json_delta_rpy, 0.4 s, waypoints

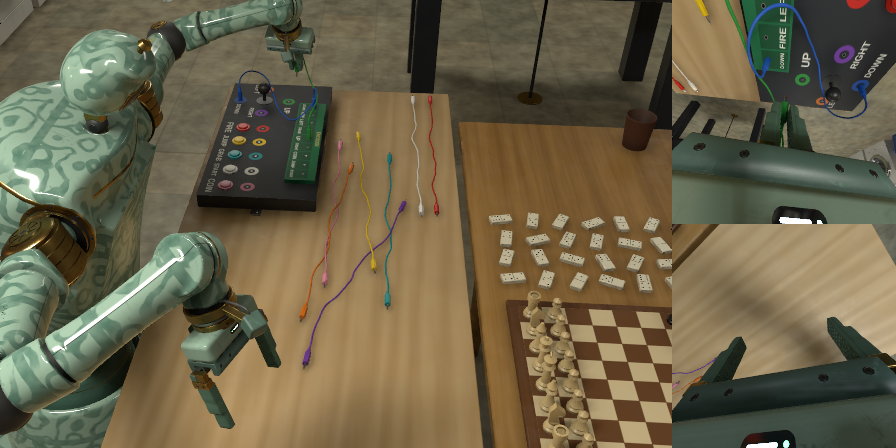R 488 -444 993, 32 -12 -94, -38 -92 -1, 110. L 413 667 933, 8 43 -90, -99 15 -1, 10. Base. Camera 664 -1176 1840, -6 79 -60, 100 9 1

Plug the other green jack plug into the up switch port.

{"right": {"position": {"x": 0.2, "y": 0.0, "z": -0.2}}, "left": {"position": {"x": -31.8, "y": 43.5, "z": -63.9}, "rotation": {"roll": 10.0, "pitch": -1.5, "yaw": -4.5}, "grip": 0.00}, "base": {"forward": 0.2, "left": -0.2, "turn_left": 0.0}}
